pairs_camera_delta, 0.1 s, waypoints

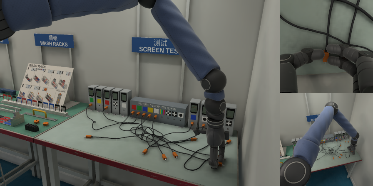R 316 293 887, 12 95 30, 46 -32 83, 4, tips 0 -15 158, 15 9 159, -15 13 159. Base. Camera 543, 2 -95 -30

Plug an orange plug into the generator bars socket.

position x=+0 y=-6 z=-1 rotation rx=-0.1 ry=-0.2 rz=+0.2 grip=-4 thumb thumb_x=+0 thumb_y=+19 thumb_z=-12 index index_x=+0 index_y=-13 index_z=-8 middle middle_x=+0 middle_y=-15 middle_z=-9 | base forward=+0 left=+0 turn_left=+0.0
